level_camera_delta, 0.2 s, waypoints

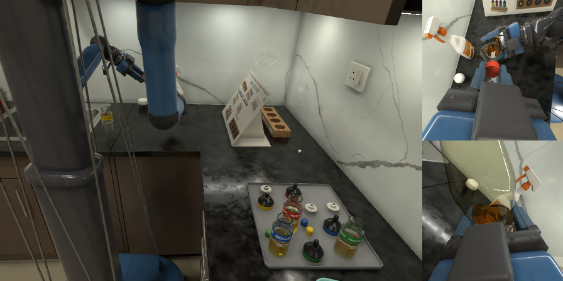R -219 455 1298, -40 16 90, 56 -74 38, 77. L -315 342 1221, 63 68 38, 13 39 -91, 32. Base. Camera 616, 2 48 88, 100 -5 0

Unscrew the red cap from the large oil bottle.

R500498499501500499496 L500500500500500501494 B500500500
